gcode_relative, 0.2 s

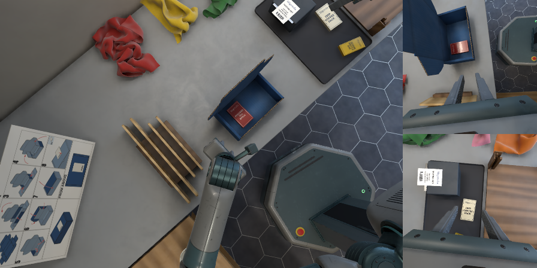R 720 -254 885, 24 2 -97, 9 -100 0, 73. L 491 369 895, 18 -22 -96, -97 -20 -14, 34. Base. Camera 492 464 1858, 9 -6 -99, -52 -85 0

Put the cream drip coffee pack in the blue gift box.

T1 G91 G1 X-4.2 Y1.5 Z-41.7 A0.0 B0.1 C-0.5 S73.0
